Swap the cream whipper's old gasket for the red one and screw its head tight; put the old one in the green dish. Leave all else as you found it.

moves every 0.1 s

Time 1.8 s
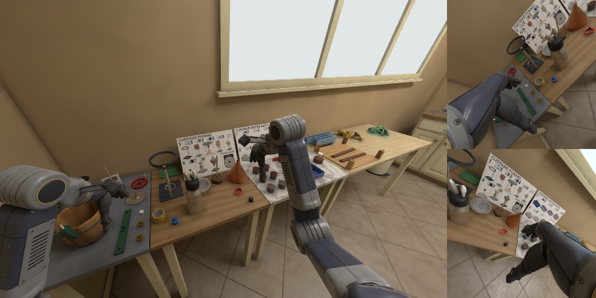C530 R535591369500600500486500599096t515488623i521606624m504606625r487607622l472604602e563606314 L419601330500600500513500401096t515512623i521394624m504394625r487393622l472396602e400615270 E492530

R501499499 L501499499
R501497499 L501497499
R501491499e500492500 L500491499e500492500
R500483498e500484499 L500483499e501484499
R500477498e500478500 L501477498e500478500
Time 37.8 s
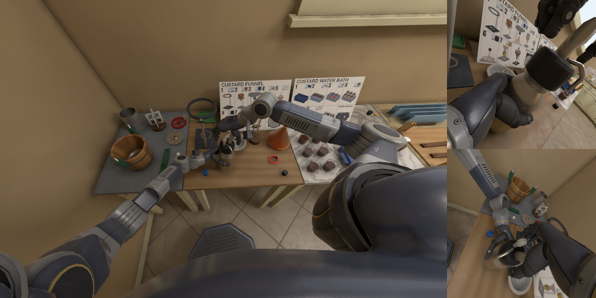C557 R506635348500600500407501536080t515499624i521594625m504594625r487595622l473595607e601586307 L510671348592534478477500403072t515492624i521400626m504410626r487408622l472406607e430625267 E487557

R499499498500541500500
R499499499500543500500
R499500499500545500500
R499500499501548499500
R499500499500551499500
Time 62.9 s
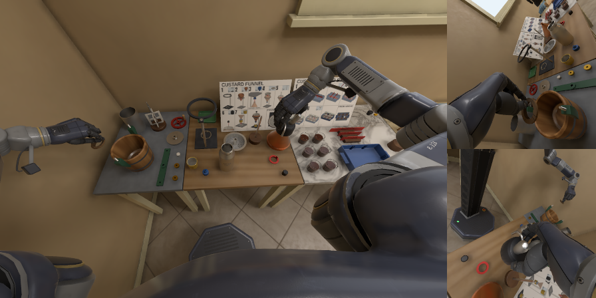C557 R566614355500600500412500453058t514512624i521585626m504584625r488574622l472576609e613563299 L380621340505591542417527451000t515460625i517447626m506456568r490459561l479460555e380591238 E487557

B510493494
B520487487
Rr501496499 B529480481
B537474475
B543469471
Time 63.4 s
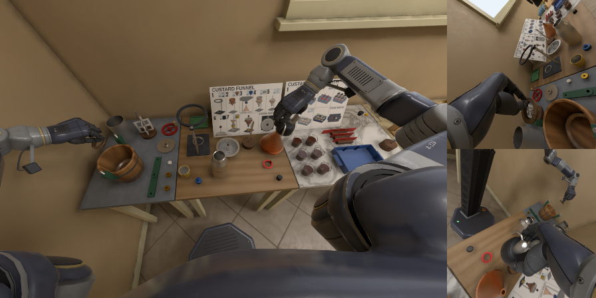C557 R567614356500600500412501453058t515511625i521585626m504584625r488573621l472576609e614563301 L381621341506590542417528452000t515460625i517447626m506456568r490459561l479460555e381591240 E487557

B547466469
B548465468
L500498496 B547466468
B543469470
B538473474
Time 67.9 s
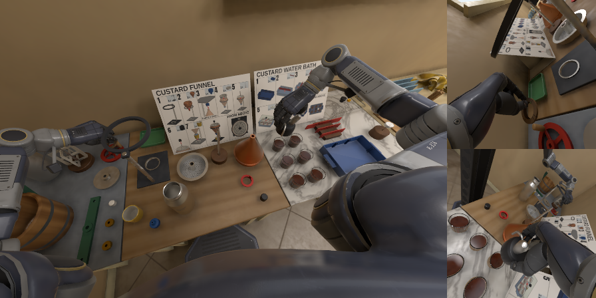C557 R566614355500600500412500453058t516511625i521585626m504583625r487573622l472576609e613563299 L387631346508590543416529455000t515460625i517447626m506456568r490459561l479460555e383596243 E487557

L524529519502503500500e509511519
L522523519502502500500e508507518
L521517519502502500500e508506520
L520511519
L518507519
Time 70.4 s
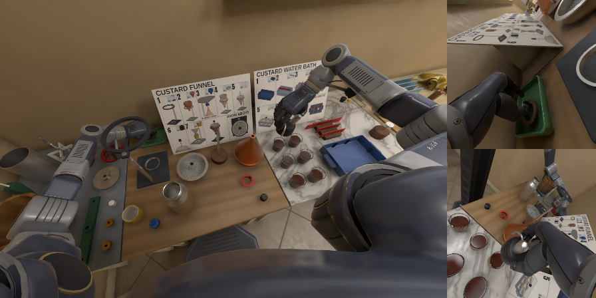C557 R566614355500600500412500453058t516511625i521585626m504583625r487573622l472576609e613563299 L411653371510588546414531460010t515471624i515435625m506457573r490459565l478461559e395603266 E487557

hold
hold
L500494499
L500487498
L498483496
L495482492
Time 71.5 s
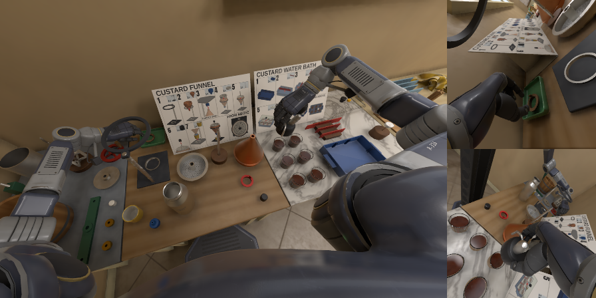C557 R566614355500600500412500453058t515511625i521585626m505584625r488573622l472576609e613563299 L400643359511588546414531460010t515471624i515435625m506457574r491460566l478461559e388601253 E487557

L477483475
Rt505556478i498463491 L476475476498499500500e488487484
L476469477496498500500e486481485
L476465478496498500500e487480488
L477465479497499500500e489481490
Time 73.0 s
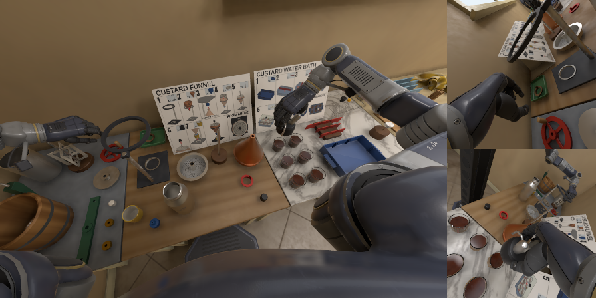C557 R566614355500600500412500453058t515511625i521585626m505584625r488573622l472576609e613563299 L380619340509592539415528454010t515471624i515435625m506457574r491460566l478461559e379588240 E487557

R500486499e499486501 L500486499e500486502
R500480498e499482501 L501480499e500481502
R500475498e499480501 L501476498e500479502
R501474499e499478502 L500474498e500478502
R500476499e499477502 L500476499e500478502
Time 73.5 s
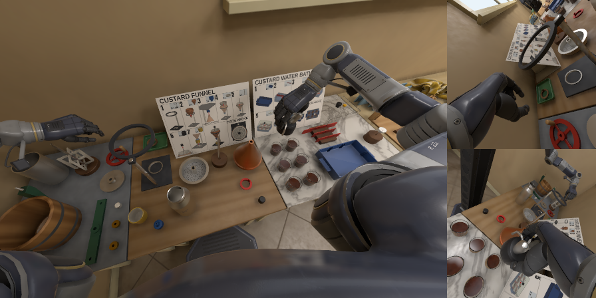C557 R566613355500600500412500453058t515511625i521585626m505584625r488573622l472576609e613564299 L380617340509592539415528454010t515471624i515435625m506457574r491460566l478461559e379589240 E487557

R500478499e499479502 L500479499e500479502
R500479499e499480502 L501480499e500479502
R500479499e499479502 L501479499e500479502
R500479499e499479502 L500479499e500479502
R500479499e499480502 L500480499e500480502
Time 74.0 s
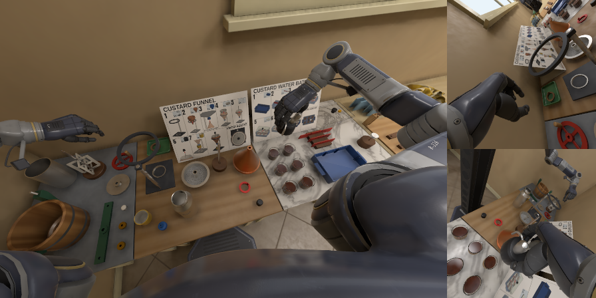C557 R566613355500600500412500453058t515511625i521585626m505584625r488573622l472576609e613563299 L380617340509592539415528454010t515471624i515435625m506457574r491460566l478461559e379589240 E487557

R500480499e499481502 L500481499e500481502
R500481498e499482501 L501481499e500481502
R501481498e499482501 L501481499e500481502
R501484499e499483502 L500485498e501483502
R500491499e499488502 L500491498e501488502
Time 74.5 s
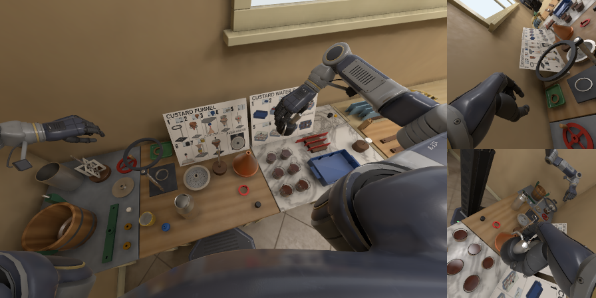C557 R566614355500600500411500453058t515511625i521585626m505584625r488573622l472576609e613564299 L380619340509592539415528454010t515471624i515435625m506457574r491460566l478461559e379589240 E487557

hold
hold
hold
hold
hold
L512498497499499500500
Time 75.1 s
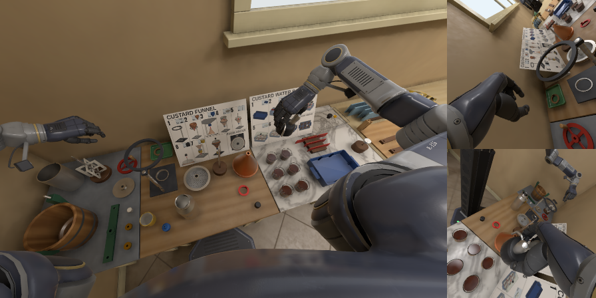C557 R566614355500600500412500453058t515511625i521585626m505584625r488573622l472576609e613563299 L380619340509592539415528454010t515471624i515435625m506457574r491460566l478461559e379588240 E487557

L526499495498498500500
L538499492498498500500
L547498491498497499500e503507485
L550498491498497499500e502504487
L550499491498498499500e502504491
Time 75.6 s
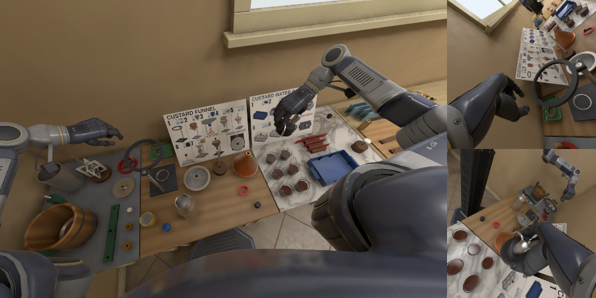C557 R566614355500600500412500453058t515511625i521585626m505584625r488573622l472576609e613563299 L402619336507593536418526449010t515471624i515435625m506457574r491460566l478461559e380592233 E487557

L550499491498498499500e501503495
L550499491498497499500e501502498
R500498499 L550499491498497499500e500499502
L549499491497497499500e498496506
L549499491497497499500e497495511
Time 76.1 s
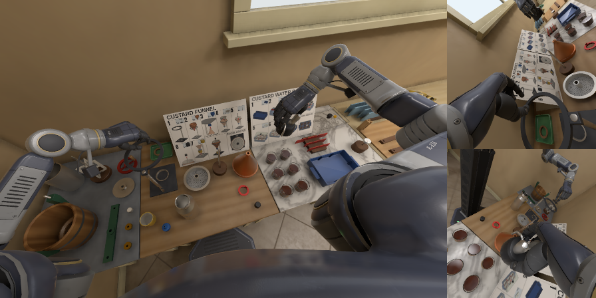C557 R566614355500600500412500453058t515511625i521585626m505584625r488573622l472576609e613563299 L430619332506595531421524443010t515471624i515435625m506457574r491460566l478461559e380592232 E487557

L550499491498497499500e498496516
L550499491498497499500e499497521
L549499491498497499500
L549500491498497499500
L550502491497497499500
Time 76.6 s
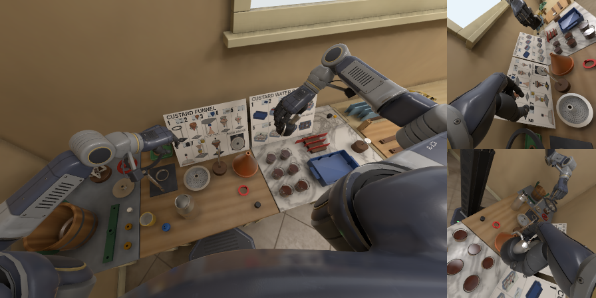C557 R566614355500600500412500453058t515511625i521585626m505584625r488573622l472576609e613563299 L458619327506596528425522438010t515471624i515435625m506457574r491460566l478461559e380591244 E487557

L549504491497497499500
L549504491498497499500
L549505491498497499500
L549505491498497499500
L548505491498497499500e534512541
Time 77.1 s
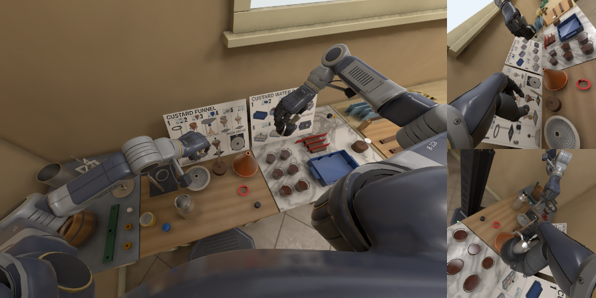C557 R566614355500600500412500453058t515511625i521585626m505584625r488573622l472576609e613563299 L486622323506597523429520433010t515471624i515435625m506457574r491460566l478461559e393600267 E487557

L548506491498497499500
L548506491498497499500
L548507491498497499500
L544512491498497500500e541506525
L538518492498497500500
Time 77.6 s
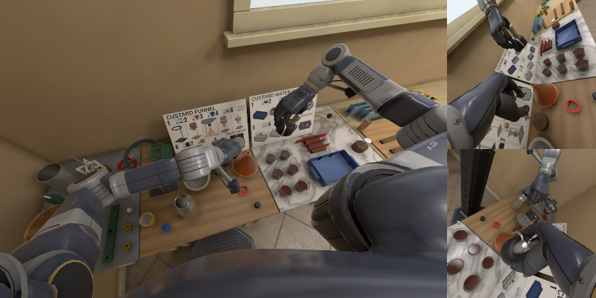C557 R566614355500600500412500453058t515511625i521585626m505584625r488573622l472576609e613563299 L512626318505598518433517428010t515471624i515435625m506457574r491460566l478461559e416605285 E487557

Rt506556478m500478494 L530527493498497499500
L524535495498498498500
L519542496498498499500e515516492
Rr500499500 L516545496498497499500e513515490
L514546496498497499500e512515488
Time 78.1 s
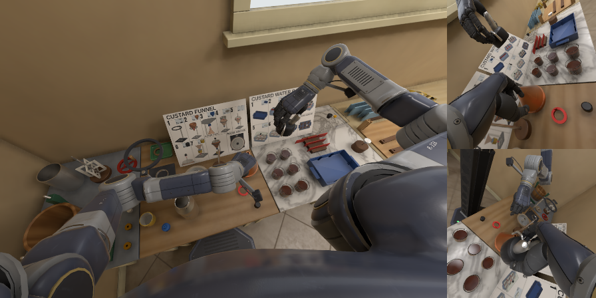C557 R566614355500600500412500453058t516511625i520585625m503583625r488573622l472576609e613563299 L526647316506599514437514423010t515471624i515435625m506457574r491460566l478461559e428614284 E487557

L513546496498497499500e512515488
L511547497498497499500e512514488
L509547498498498499500e511513487
L504539498499498499500e508510489
L500529499499498499500e504507492
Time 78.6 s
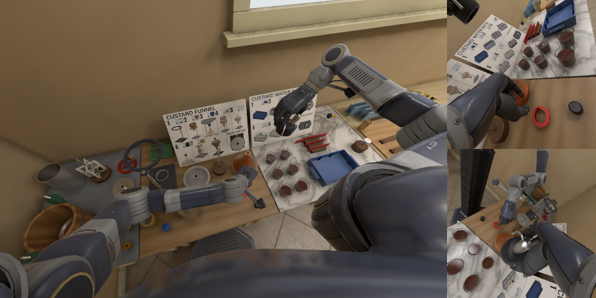C557 R566614355500600500412500453058t516511625i520585625m503583625r487573622l472576609e612563299 L532673315506599510441511420010t515471624i515435625m506457574r491460566l478461559e434621277 E487557

Rt504555478r500501500 L499515499e502503496
hold
Rt503555478r500499500
Rr501497499 L499499499
hold
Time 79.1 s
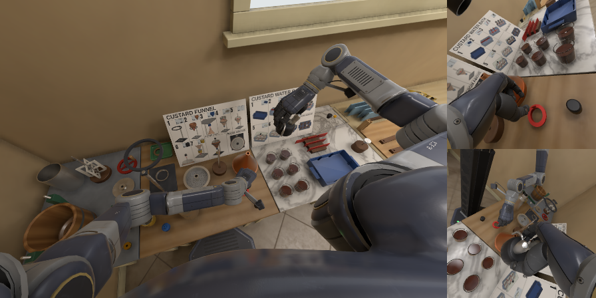C557 R566614355500600500412500453058t515511625i520585625m503584625r487573622l472576609e612563299 L532677315506599509442511419010t515471624i515435625m506457574r491460566l478461559e435622276 E487557

hold
hold
L498499500
hold
L499499499
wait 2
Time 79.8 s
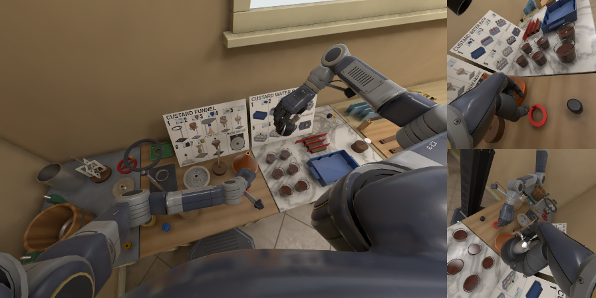C557 R566614355500600500412500453058t515511625i520585625m503584625r487573621l472576609e612563299 L531677315506599509442511419010t515471624i515435625m506457574r491460566l478461559e435622276 E487557

L499505499
L499512499
L499519498
L499522498
L498519499
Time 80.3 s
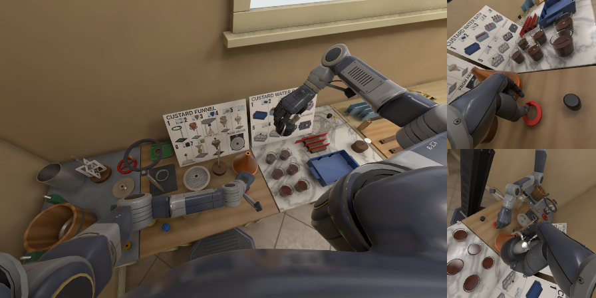C557 R566614355500600500412500453058t515511625i520585625m503584625r487573621l472576609e612563299 L531686315506599509442511419010t515471624i515435625m506457574r491460566l478461559e436623273 E487557

L498513499
L499509499e502500501
L500506499
hold
hold
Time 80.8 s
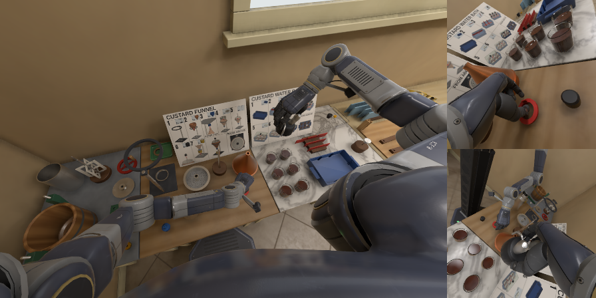C557 R566614355500600500412500453058t515511625i520585625m503584625r487573621l472576609e612563299 L531690315506599509442511419010t515471624i515435625m506457574r491460566l478461559e437624273 E487557

Lt500496500i500503500
Li500504500
Lt500496500
Lt500496500i500504500
Lt500496500i500504500
Lt500496500i501504500
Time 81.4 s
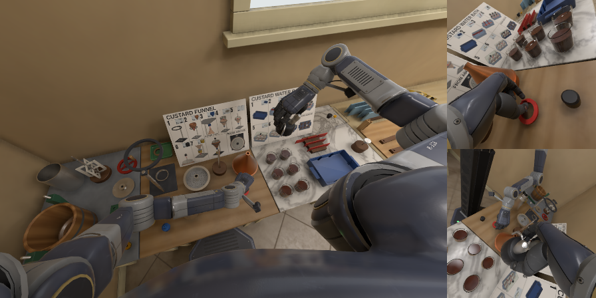C557 R566614355500600500412500453058t515511625i520585625m503584625r487573621l472576609e612563299 L531690315506599509442511419001t515465624i516441625m506457574r491460566l478461559e437624273 E487557

Lt500496500i501505500
Lt500496500i501504500
Lt500496500i500505500
Lt500496500i500505500
Lt500497499i500504499
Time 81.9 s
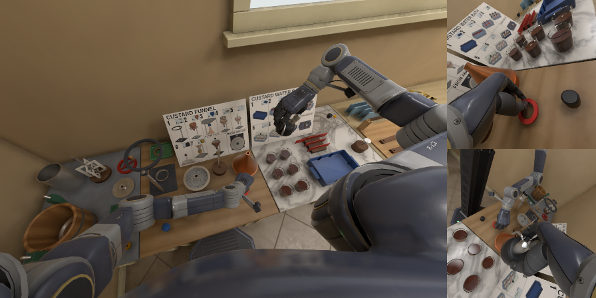C557 R566614355500600500412500453058t515511625i520585625m503584625r487573621l472576609e612563299 L531689315506599509442511419000t515461625i516446626m506457574r491460566l478461559e437624273 E487557

Lt501496498i501504498m500500497r500500498l501500498
Lr500500497
Rt503555478i501463492r500497500 Lm500500497l501500497
Lt500497499m500500497r499500497
hold
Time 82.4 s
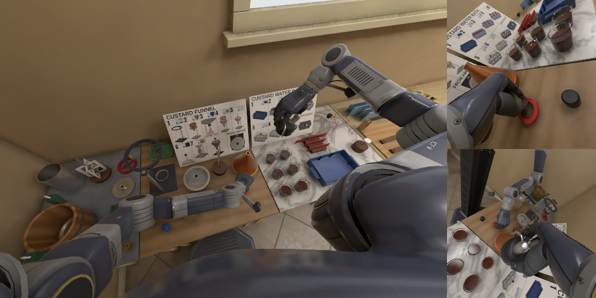C557 R566614355500600500412500453058t513511624i523584626m504584625r487573622l472576609e612563299 L531690315506599509442511419000t515461624i517446625m506456570r490460562l479461556e437624273 E487557

Lr500499498l500499499
Rt508555479i497466492 L499497499
L499481499
Rt509554480 L499465499
L499458499e494491512
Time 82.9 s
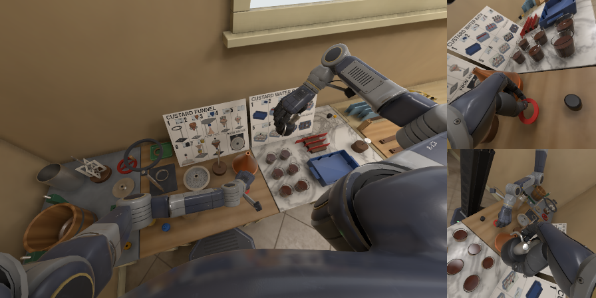C557 R566614355500600500412500453058t511511624i524584626m505584625r487574622l472576609e612563299 L531682315506599509442511419000t515461624i517446625m506456569r490459561l479460555e435623274 E487557

L499461499e496490513
Rt509554480i497466492m500479494r500497499 L500476498e498494508
Le500498504
hold
Rt507555479i498465492
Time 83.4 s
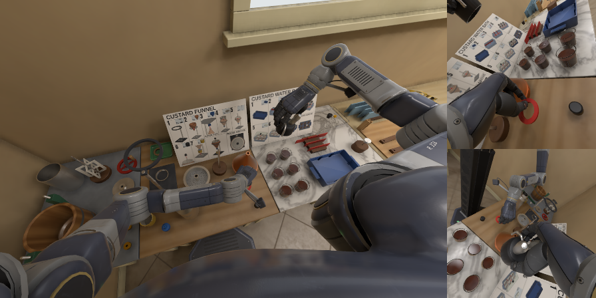C557 R566614355500600500412500453058t515511624i522584626m504583625r487573621l472576609e612563299 L531671315506599509442511419000t515461624i517446625m506456569r490459561l479460555e434620277 E487557

L499499499
Rt507556478 B494504504
B484510510
B474517517
B465524522
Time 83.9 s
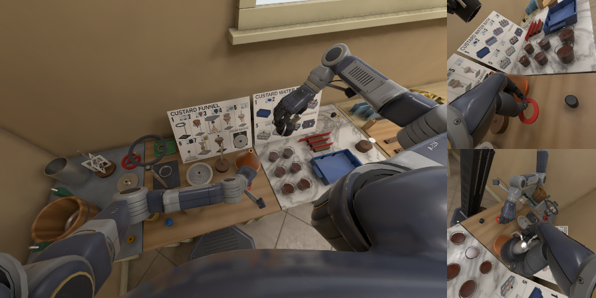C557 R565615354500600499412500453058t515511625i522584626m504583625r487572621l472576609e611563296 L530671314506599509442511419000t515461624i517446625m506456569r490459561l479460555e432620275 E487557

B457529527
B451531531
B449532532
B449533532
B452531530
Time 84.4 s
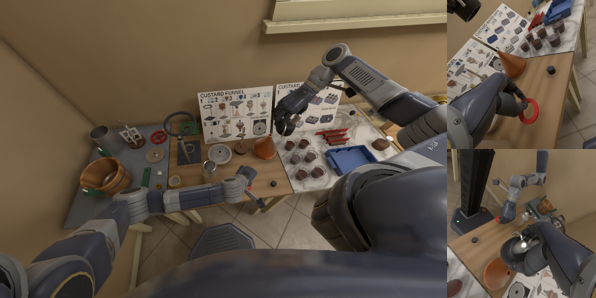C557 R566614355500600500411500453058t515511625i522584626m504583625r487572621l472576609e613563299 L531671315506599509442511419000t515461624i517446625m506456569r490459561l479460555e434620278 E487557

B457527527
B465523523
B474518518
B484511511
hold
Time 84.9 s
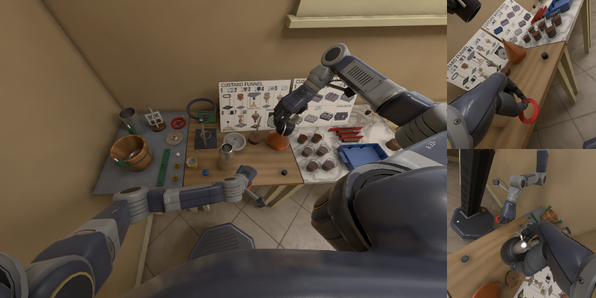C557 R566614356500600500412501453058t515511625i522584626m504583625r487572621l472576609e613563301 L532670316507599510442512420000t515461624i517446625m506456569r490459561l479460555e435620279 E487557

hold
hold
hold
hold
hold
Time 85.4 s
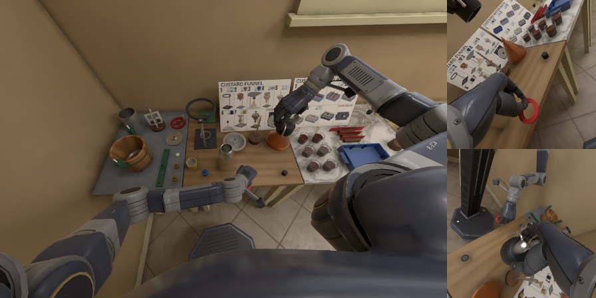C557 R566614355500600500412500453058t515511625i522584626m504583625r487572621l472576609e612563298 L531671315506599509442511419000t515461624i517446625m506456569r490459561l479460555e433620277 E487557

Ri497464491r501498500
hold
hold
Rr500500501
Rr500502501 L499497499
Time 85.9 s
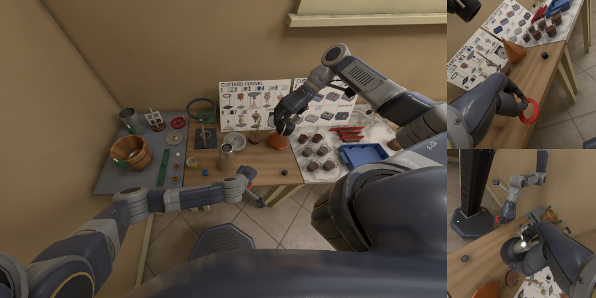C557 R566614355500600500412500453058t517511625i519584626m503583625r487572621l472576609e612563299 L531671315506599509442511419000t515461624i517446625m506456569r490459561l479460555e434620277 E487557

L497487501500499500500
Rt504556478r500504500 L495475504500497500500
Rr500501500 L493463508500496500500
Rr501497499 L493456510500495500500e499487516
Rt503556478m502480495r501492498 L493453510500495500500e501484519
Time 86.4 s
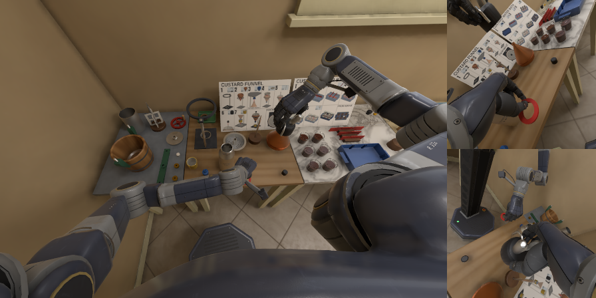C557 R566614355500600500412500453058t517511625i519584626m503583625r487574622l472576609e613563299 L529655319506599510447511416000t515461624i517446625m506456569r490459561l479460555e433617282 E487557

L492454510500495500500e502484518
L490458513500495500500e501484516
Ri501465492r500497499 L488464518500495500500
L484473524501495500500
L480482530501495500500
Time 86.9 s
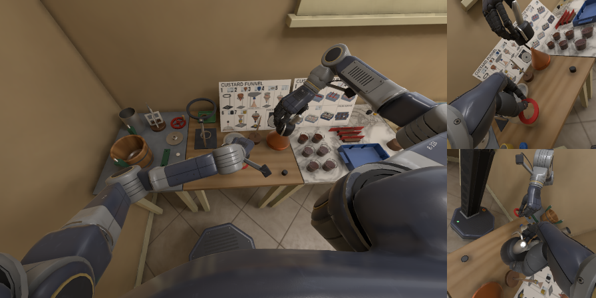C557 R566614355500600500412500453058t516511625i521584626m503583625r487572621l472576609e612563299 L523634329505599511455512411000t515461624i517446625m506456569r490459561l479460555e433609289 E487557

L476491536500495500500e488490505
Rt503556479r500496500 L474496539500495500500e487490504
L473497540500495500500e489492503
L474497539501495500500e491493503
Rt504555479r500499500 L479498531501496500500e494494503
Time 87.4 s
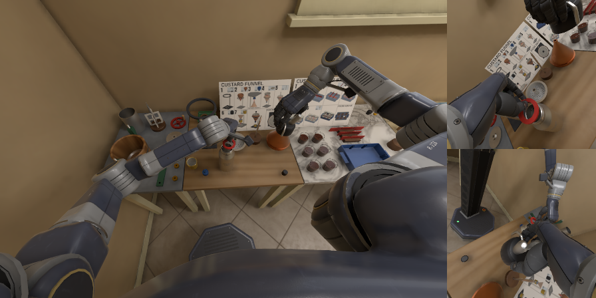C557 R566614355500600500412500453058t515511624i521584626m504583625r487572622l472576609e613563299 L509631351504599511464512408000t515461624i517446625m506456569r490459561l479460555e427604291 E487557

L485498522501497500500e497495502
L492499510e499497501
Rr501497499
hold
hold
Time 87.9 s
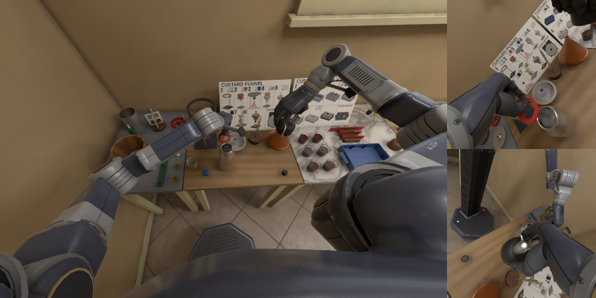C557 R566614355500600500412500453058t514511624i521584626m504583625r487573621l472576609e613563299 L505631357504599512466512407000t515461624i517446625m506456569r490459561l479460555e426603292 E487557

Rr500494499
hold
hold
Rr500498500 L500500498
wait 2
L499500498
L500505496
L502511493
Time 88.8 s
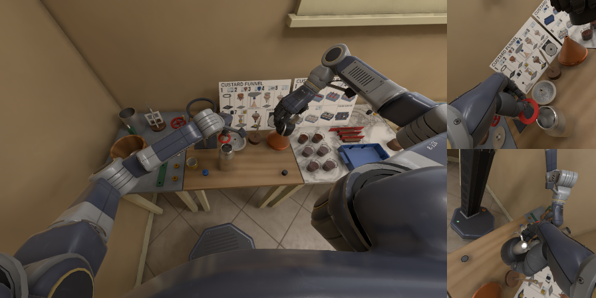C557 R566614355500600500412500453058t514511624i521584626m504583625r487573622l472576609e613563299 L506633357504599512466512407000t515461624i517446625m506456569r490459561l479460555e426604291 E487557

L505517490499500501500
L506520489
L504518491500500501500
L502514494
Rt506555479 L501510496
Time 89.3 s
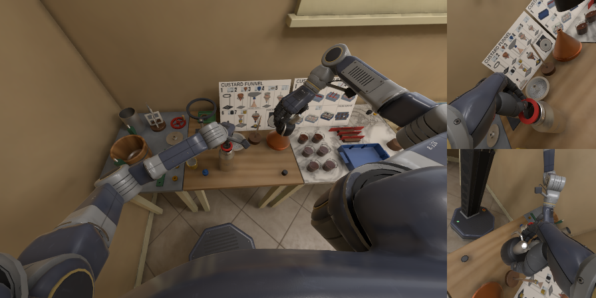C557 R566614355500600500412500453058t514511624i521584626m504583625r487573622l472576609e613563299 L508642353502599511466511407000t515461624i517446625m506456569r490459561l479460555e428608288 E487557

L500506498
L499504499
L499503498
hold
hold
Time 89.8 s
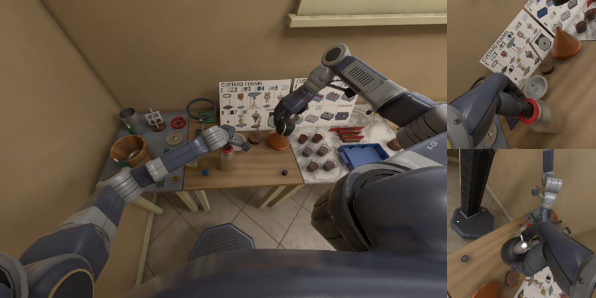C557 R566614355500600500412500453058t514511624i521584626m504583625r487573622l472576609e613563299 L508645352502599511466511407000t515461624i517446625m506456569r490459561l479460555e428610287 E487557

L499499499
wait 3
Lt500499499i500502499
Lt499500500i500501500
Lt500501500i500498500
Lt500503500i500497500
Rt507555479r501498500 Lt501504500i500496500
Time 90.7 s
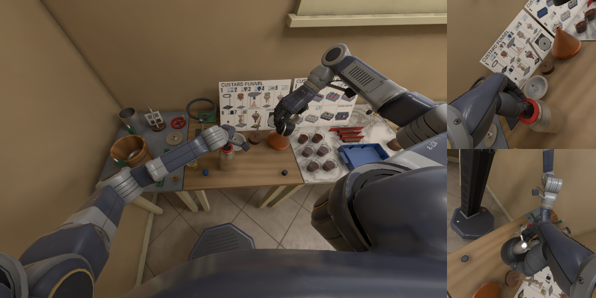C557 R566614355500600500412500453058t514511624i521584626m504583625r487573622l472576609e613563299 L508645352502599511466511407000t515463624i516444625m506456569r490459561l479460555e428609287 E487557

Lt500506500i499493500m500500501r500500501l500500501
Lt500505500i499494500m500500502r500500502l500500502
Lt500504500m500501503r500501503l500501503
Rr500499500 Li499498500m500501503r500501503
Lm500500502l500500502
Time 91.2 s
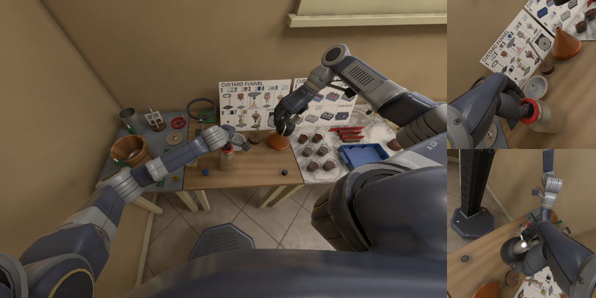C557 R566614355500600500412500453058t516511625i521584626m504583625r487573622l472576609e613563299 L508645352502599511466511407007t515469624i515438625m506457572r491460564l479461558e428609287 E487557

L499493499m500499502r500500502l500500501e499494505
L499480499e498490509
L495471503e498488510
L491469511500500498500e495486509
L490476513
